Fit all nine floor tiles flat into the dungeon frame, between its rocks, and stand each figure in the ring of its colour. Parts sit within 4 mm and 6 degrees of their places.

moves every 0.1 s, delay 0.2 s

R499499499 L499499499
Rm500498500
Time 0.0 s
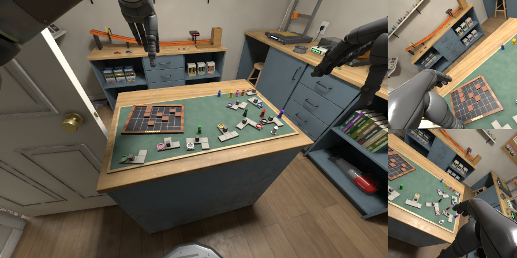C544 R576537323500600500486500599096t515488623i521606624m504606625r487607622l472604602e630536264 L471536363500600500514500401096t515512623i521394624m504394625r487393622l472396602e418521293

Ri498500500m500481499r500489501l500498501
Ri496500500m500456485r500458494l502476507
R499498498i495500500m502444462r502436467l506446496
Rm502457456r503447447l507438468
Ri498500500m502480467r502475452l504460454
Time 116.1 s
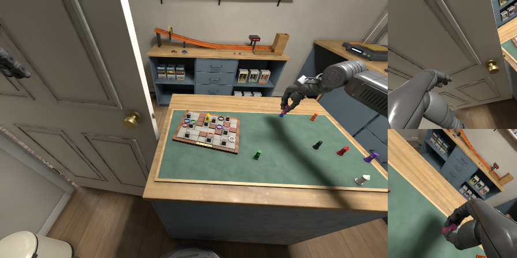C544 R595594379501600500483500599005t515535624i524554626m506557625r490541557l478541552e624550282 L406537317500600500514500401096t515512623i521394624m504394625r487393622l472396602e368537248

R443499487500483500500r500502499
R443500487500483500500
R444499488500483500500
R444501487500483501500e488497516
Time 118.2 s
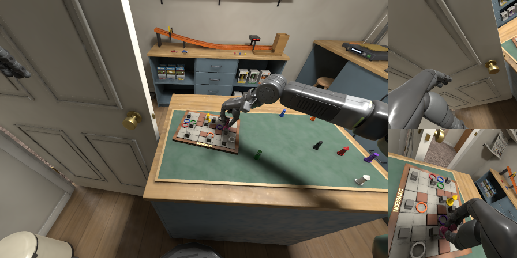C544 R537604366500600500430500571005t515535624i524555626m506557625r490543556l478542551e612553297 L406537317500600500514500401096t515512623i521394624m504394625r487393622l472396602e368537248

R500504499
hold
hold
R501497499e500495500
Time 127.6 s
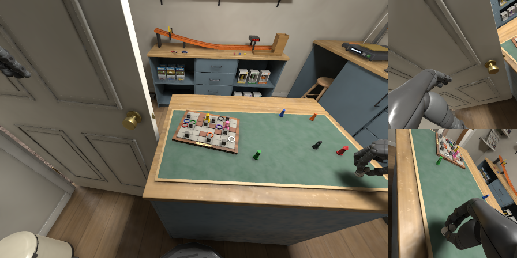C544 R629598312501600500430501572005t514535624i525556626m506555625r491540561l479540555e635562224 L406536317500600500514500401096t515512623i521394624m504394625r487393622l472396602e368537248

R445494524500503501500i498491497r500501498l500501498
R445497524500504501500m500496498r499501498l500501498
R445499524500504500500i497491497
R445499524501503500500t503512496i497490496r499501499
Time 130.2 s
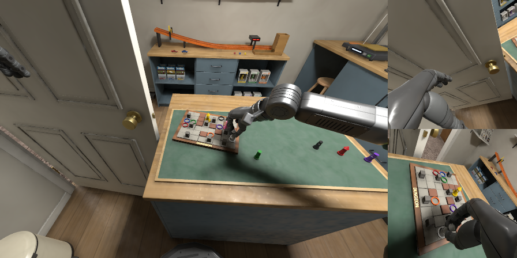C544 R540602350500600500445500584004t514535624i524555626m506555625r490543556l478542551e620552288 L406536317500600500514500401096t515512623i521394624m504394625r487393622l472396602e368537248

hold
R500501499500500503500
R500503499500500506500
R501504499
R501503499500500503500
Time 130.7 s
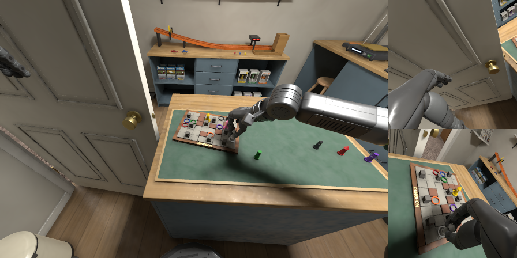C544 R540603350498600500445499584004t514535624i524555626m506555625r490543556l478542551e621553287 L406536317500600500514500401096t515512623i521394624m504394625r487393622l472396602e368537248

R501505499
R500506499
R500504500
Ri497488495m500498499
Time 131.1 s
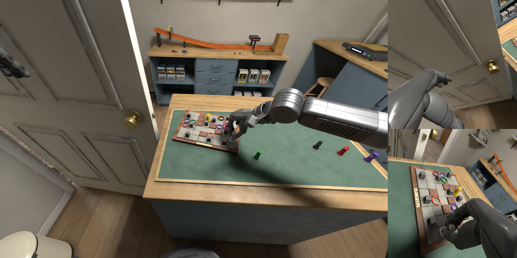C544 R540605350494600500445497584004t514535624i524555626m506555625r490543556l478542551e622554286 L406536317500600500514500401096t515512623i521394624m504394625r487393622l472396602e368537248

hold
hold
R500499499t502506498i499494498m500499500
R500499499500501499500t500501500i500500501m500499500
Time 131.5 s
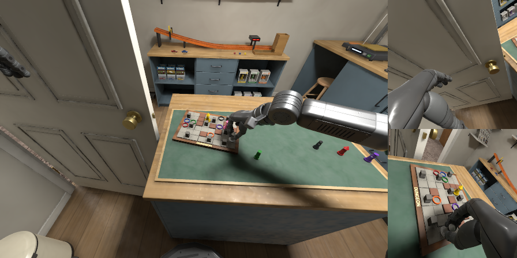C544 R540606350494600500445497584004t514535624i524555626m506555625r490543556l478542551e622554286 L406536317500600500514500401096t515512623i521394624m504394625r487393622l472396602e368537248

Rt500499500i500501500m500501500
R500498499500501500500t500499500i499502500m500502500
R500497499t500498500i500504500m500503500
R501494500t501498500i499501499m500504500
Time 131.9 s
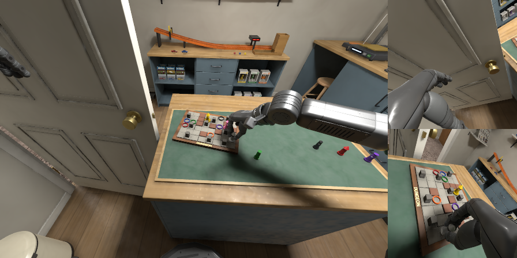C544 R540606350495600500446498584007t514533625i525556627m506555625r490543556l478542551e622554286 L406536317500600500514500401096t515512623i521394624m504394625r487393622l472396602e368537248

R501483500t501493499i500511497m500509500r500500503l500498502
R503473499t501492499i501516497r500499504l501497503
R515471496500503500500t501495499i501515498m500506500r500498507l501498506
R530478494500506500500t501500500i500506499l500500504
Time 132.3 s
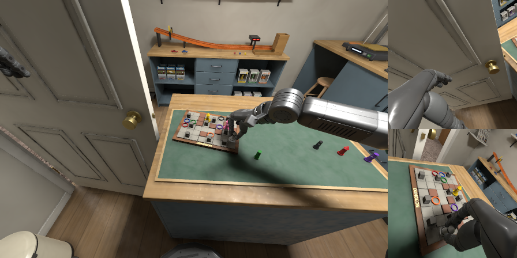C544 R540601350494600500447497585017t515528625i523558627m506562625r490543557l478541552e622552286 L406536317500600500514500401096t515512623i521394624m504394625r487393622l472396602e368537248

R545487492500508499500t500502500i500498500m500501500r500500503l500500503
R553495490500510499500t500502500i500496500r500500502l500500502
R557499489500511499500r500500502
R557500489499511499500l500500502
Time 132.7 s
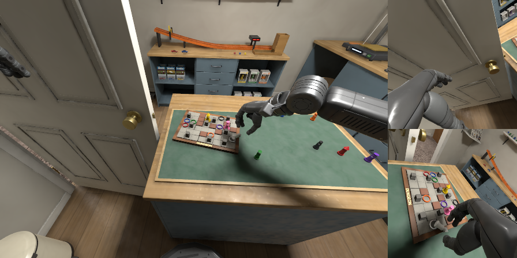C544 R553594348495600500454498589025t515526624i524568625m506566625r490541563l478539557e629552274 L406536317500600500514500401096t515512623i521394624m504394625r487393622l472396602e368537248

R556500490499511499500r500500502
R555499490500511499500r500499501
R556499490500511499500
R557500490500511499500l501500500
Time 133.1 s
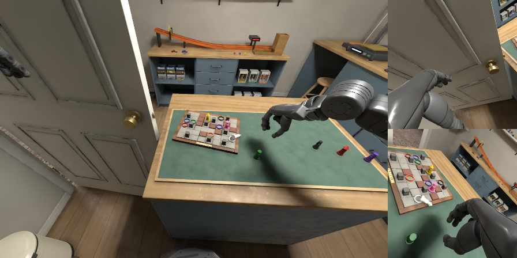C544 R576594344496600500468498595024t515527624i524566625m506566625r490541566l478539559e635554257 L406536317500600500514500401096t515512623i521394624m504394625r487393622l472396602e368537248

R557500490499511499500
R556499491499511499500e503506471 Le499500500
R556499491500511499500
R555499491500510499500
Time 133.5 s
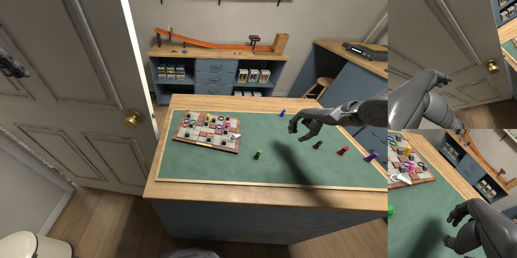C544 R599594340497600501483499599024t515527624i524566625m506566625r490540566l479539559e636556244 L406536317500600500514500401096t515512623i521394624m504394625r487393622l472396602e368537248

R555501490499510499500
R555499491500511499500
R556499491500511499500
R555499491500511499500
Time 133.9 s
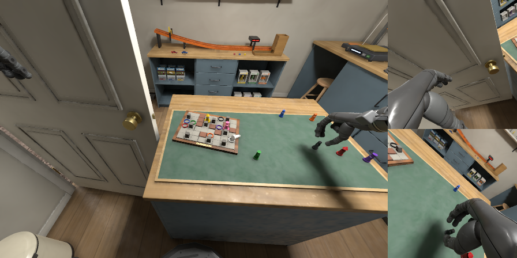C544 R622595337498600501498499600024t515527624i524566625m506566625r490540566l479539559e636558235 L406537317500600500514500401096t515512623i521394624m504394625r487393622l472396602e368538248

R555501490499511499500e500505493
R556503490499511499500
R554505491499511499500
R551508492500510499500
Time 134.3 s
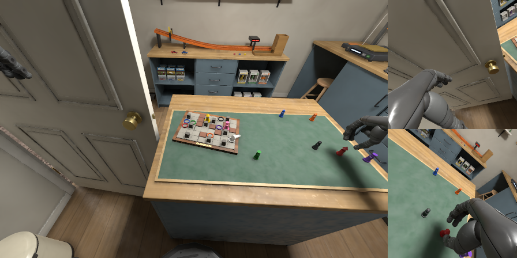C544 R644595333498600500513500599024t515527624i524566625m506566625r490540566l479539559e636559232 L406537317500600500514500401096t515512623i521394624m504394625r487393622l472396602e368538248

R539512494500508499500
R525515496500505499500
R511510498
R503503500500501499500
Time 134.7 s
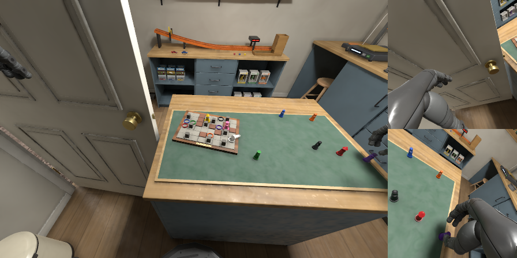C544 R663600330499600500526500597024t515527624i524566625m506566625r490540566l479539559e636559232 L406537317500600500514500401096t515512623i521394624m504394625r487393622l472396602e367538248

hold
hold
hold
hold
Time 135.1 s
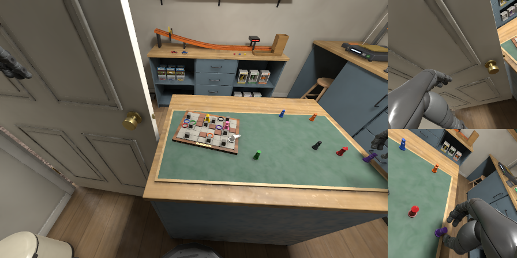C544 R665602329500600500527500596024t515527624i524566625m506566625r490540566l479539559e636559232 L406537317500600500514500401096t515512623i521394624m504394625r487393622l472396602e367538248

R498499501
R497499501
hold
hold
hold
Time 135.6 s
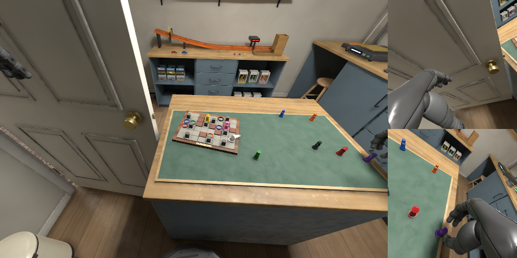C544 R664602330500600500527500596024t515527624i524566625m506566625r490540566l479539559e636559232 L406537317500600500514500401096t515512623i521394624m504394625r487393622l472396602e367538248

R499505500500499500500
R498512500
R498516500
R498516500t500501500i500499500m500498500
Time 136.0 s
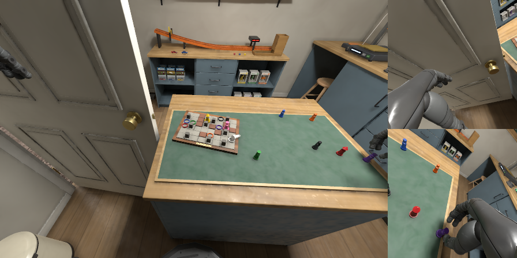C544 R664604330500600500526500597024t515527624i524566625m506566625r490540566l479539559e636559232 L406537317500600500514500401096t515512623i521394624m504394625r487393622l472396602e368538249

R499513500t500504500i500496500m500496500
R499508500m500496500
R500503500i500496500m500496500
R499500500t500503500i500496500m500496500
